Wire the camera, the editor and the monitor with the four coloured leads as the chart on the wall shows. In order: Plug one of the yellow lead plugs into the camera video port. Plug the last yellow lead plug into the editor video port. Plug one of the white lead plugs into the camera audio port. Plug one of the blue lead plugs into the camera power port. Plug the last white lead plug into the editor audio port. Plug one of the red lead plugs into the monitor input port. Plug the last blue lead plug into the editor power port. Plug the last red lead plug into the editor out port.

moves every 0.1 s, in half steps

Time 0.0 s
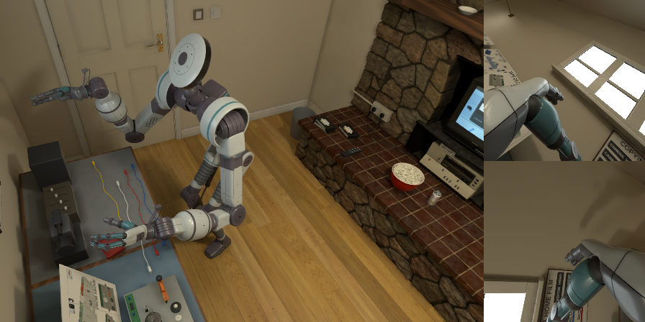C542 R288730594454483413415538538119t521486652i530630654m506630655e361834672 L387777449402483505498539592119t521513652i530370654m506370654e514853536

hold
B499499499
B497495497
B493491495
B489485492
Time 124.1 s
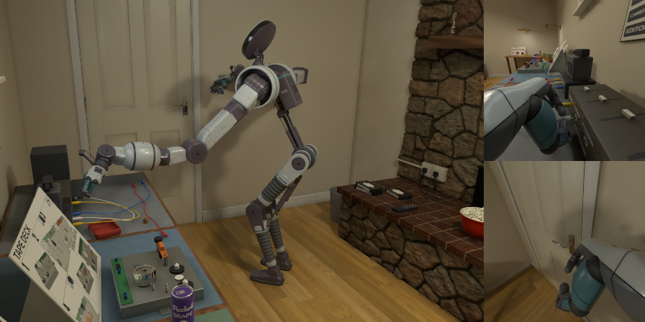C516 R452580976465582454420500560014t524535633i526583635m509555593e607547993 L330656637458579456453523585000t525458633i527431636m509445581e439628742

Li501505497
Lt501494498i501506497
Lt501493497i501507496
hold
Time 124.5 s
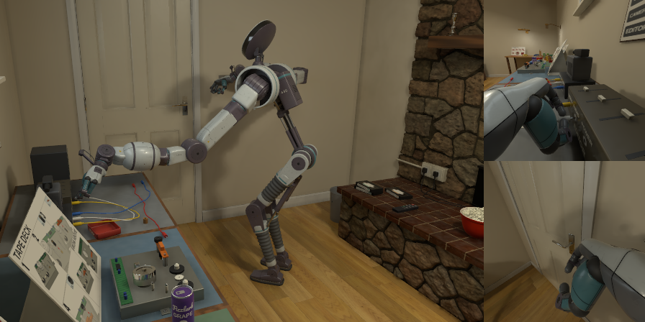C516 R452580976465582454420500560014t524535633i526583635m509555593e607547993 L329656637458579456453523585000t525458633i527432636m509445579e439628742

L499500499t502488494i502511493m500500501
Lt503481491i504517489
L497500497t503479489i504519487
L497498497t503478489i505520487m500500499
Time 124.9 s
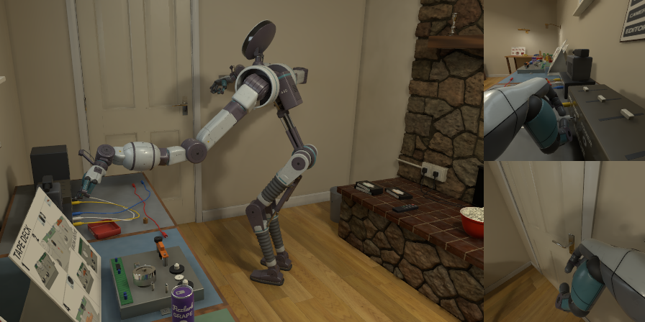C516 R452580976465582454420500560014t524535633i526583635m509555593e607547993 L329656637458579456453523585000t526457633i527431636m509445580e439628742

L497498500t502482491i504518489m500499498
L496498501t501485493i503515491
L496500501t502485492
L496502499t502483491i504518489
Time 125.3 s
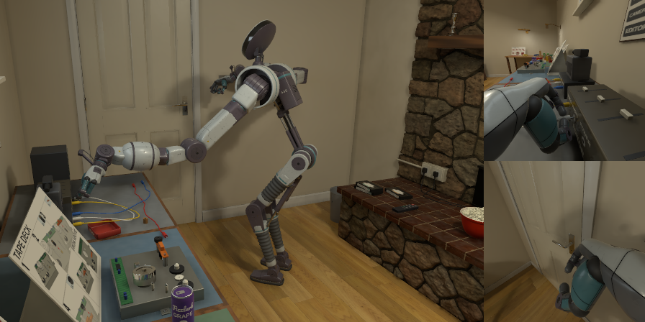C516 R452580976466582454420500560014t524535633i526583635m509555593e607547993 L329656637458579456452523585000t526457633i529431637m509444578e438627742

L496502499t502481490i502520487
L496500499t503479488i504522485
L496498499t503481490i504520487
Lt503479488i504522485
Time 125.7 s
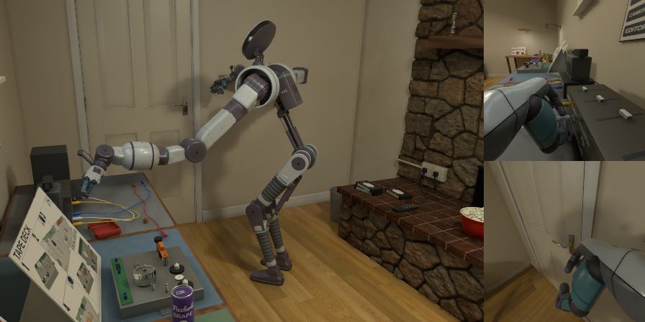C516 R452580976465582454420500560014t524535633i526583635m509555593e607547993 L328656637458579456452523585000t525457633i527431637m509444578e438627742

hold
hold
L494500497t503480489i504522485
L491500497
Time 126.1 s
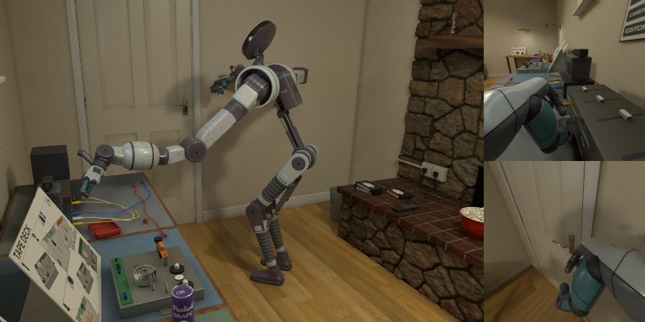C516 R452580976465582454420500560014t524535633i526583635m509555593e607547993 L328656637458579456452523585000t525457633i528431637m509444578e438627742

L489498497500498500500
L490498499
L490498499500498500500
L489498497499498501500
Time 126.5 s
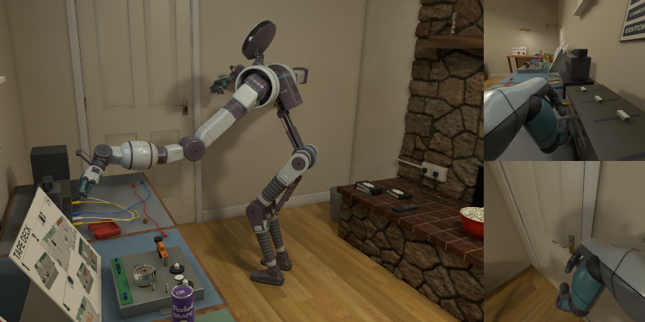C516 R452580976465582454420500560014t524535633i526583635m509555593e607547993 L327656637459579455451523584000t525457633i527431637m509444578e436625741

L487498496
L487500496
L487500496
hold
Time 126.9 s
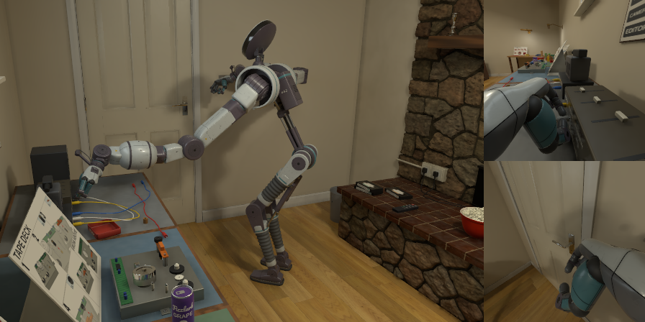C516 R453580976465582454420500560014t524535633i526583635m509555593e607547993 L326656636459579454451523584000t523456633i527431637m509444578e435623741

L489500497
L490500499
hold
hold
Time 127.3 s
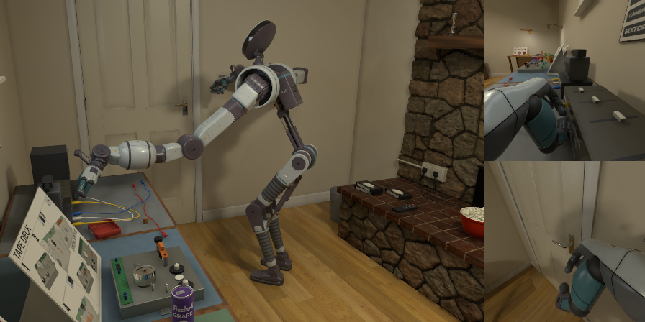C516 R452580976465582454420500560014t524535633i526583635m509555593e607547993 L325656636459579454450523584000t523456633i527431637m509444578e434622741

L491498497
hold
hold
Lt507480490
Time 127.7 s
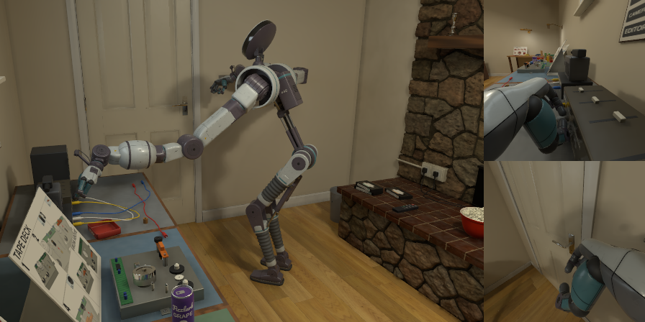C516 R453580976465582454420500560014t524535633i526583635m509555593e607547993 L325656636459579454450523584000t522456633i527431637m509444578e434622741

hold
hold
hold
hold
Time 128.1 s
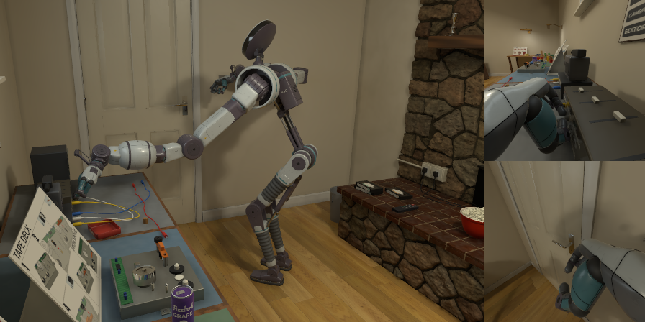C516 R453580976465582454420500560014t524535633i526583635m509555593e607547993 L325656636459579454451523584000t522456633i527431637m509444578e434622741

hold
hold
hold
L492498500
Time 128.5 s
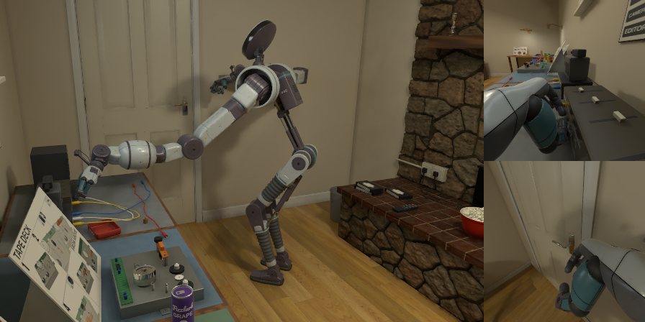C516 R453580976465582454420500560014t524535633i526583635m509555593e607547993 L325656636459579454451523584000t522456633i527431637m509444578e434622741

L490498502
L492500500
hold
L491500497
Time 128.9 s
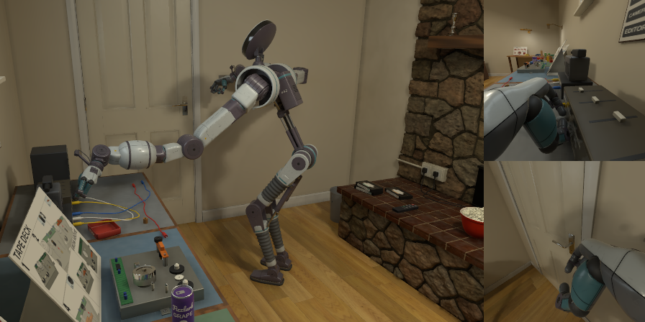C516 R453580976465582454420500560014t524535633i526583635m509555593e607547993 L325656636459579454451523584000t523456633i527431637m509444578e434623741

L493498496
L491498497
hold
L490498502t508481490i505522484
